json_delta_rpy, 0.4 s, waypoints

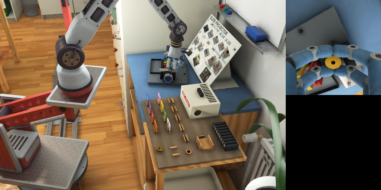R 758 252 88, 0 1 -100, -33 -94 -1, 0, tips 19 -7 130, 18 6 130, -18 6 130, -18 -6 131. Base. Camera 821 -1080 924, -14 78 -61, 99 17 -1

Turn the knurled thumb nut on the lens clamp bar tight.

{"arm": {"position": {"x": -0.2, "y": -0.5, "z": 0.1}, "rotation": {"roll": -0.1, "pitch": -0.5, "yaw": 51.9}, "grip": 0.10, "thumb": {"thumb_x": 0.0, "thumb_y": -7.2, "thumb_z": 0.8}, "index": {"index_x": 0.0, "index_y": 8.3, "index_z": 0.2}, "middle": {"middle_x": 0.0, "middle_y": 8.0, "middle_z": 0.0}, "ring": {"ring_x": 0.0, "ring_y": -7.2, "ring_z": 0.0}}, "base": {"forward": 0.0, "left": -0.1, "turn_left": 0.0}}
